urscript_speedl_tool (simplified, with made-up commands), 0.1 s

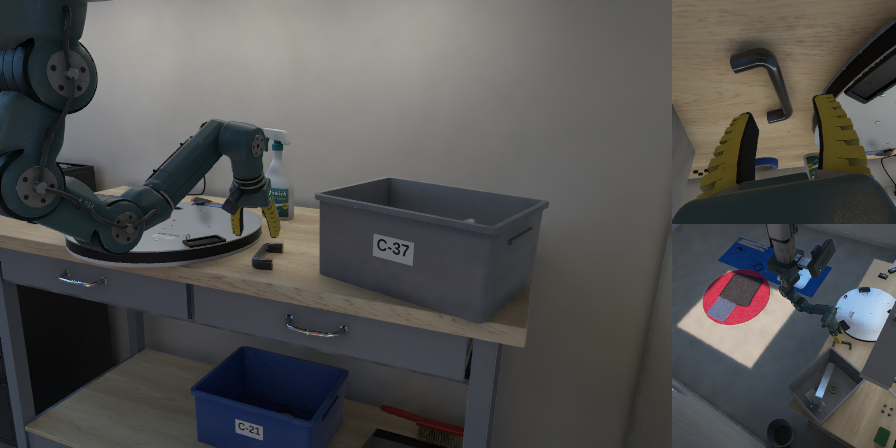R -169 322 1110, 4 91 42, -100 0 9, 63. Base. Camera 398, 1 26 97, 100 -3 0

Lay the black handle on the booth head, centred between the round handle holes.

speedl(in_tool([0.003, 0.003, 0.062, 0.00, 0.00, 0.00]), a=5)
rq_move(128)
set_base([0.000, 0.000, 0.00])
